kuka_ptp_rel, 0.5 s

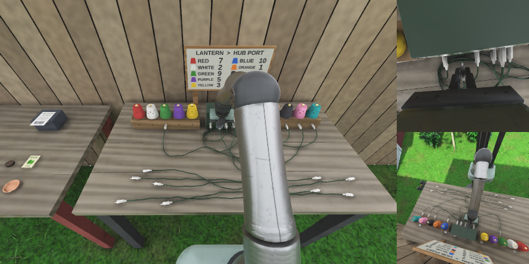R joints -7 43 -5 89 2 34 5, 674 37 71, 25 -2 -97, -4 -100 1, 11. Torso joints 491. Base. Head 0 46. Camera 13 150 704, 70 0 -72, 0 -100 0

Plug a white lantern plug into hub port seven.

PTP_REL {A1 0.90, A2 2.34, A3 1.16, A4 -2.08, A5 -0.22, A6 -0.07, A7 -2.32}
GRIP(0.4)
